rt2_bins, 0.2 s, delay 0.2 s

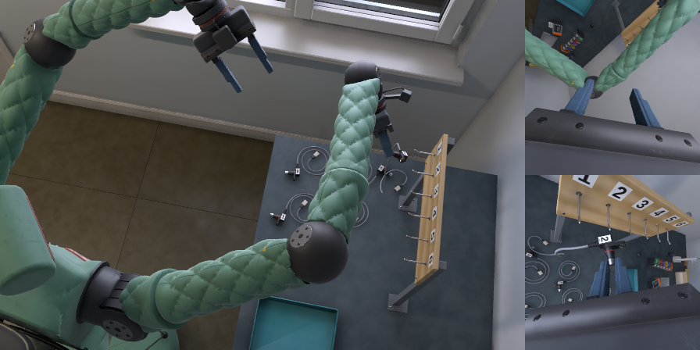R 665 -706 447, -38 -58 -72, -71 -31 63, 11. L 513 -386 827, -30 -70 -64, 66 -64 39, 60. Camera -70 -592 1791, 38 11 -92, 35 -94 3

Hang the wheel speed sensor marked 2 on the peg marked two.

0 127 127 126 128 128 128 255 127 128 128 128 128 128 116
